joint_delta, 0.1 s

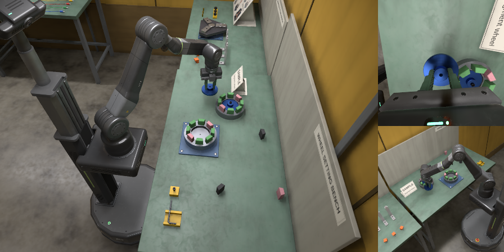R joints -49 45 70 0 64 -55, 483 396 969, 0 0 -100, 97 25 0, 33. Torso joints 478. Base. Camera 508 -704 1949, -8 63 -77, 99 13 0

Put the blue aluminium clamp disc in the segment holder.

R542445587500469413490 B500500500
